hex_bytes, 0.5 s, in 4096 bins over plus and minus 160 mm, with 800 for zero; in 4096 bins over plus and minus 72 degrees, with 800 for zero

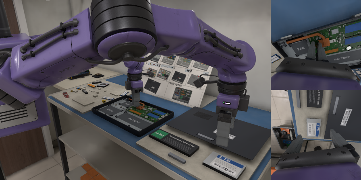R 242 329 517, 0 100 0, 52 0 86, 94. L -16 414 932, -1 100 0, 30 0 -95, 11. Base. Camera 445, -2 35 94, 100 4 0

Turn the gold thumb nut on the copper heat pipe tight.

8008008008008008000007FC806802800800800C2E800800800
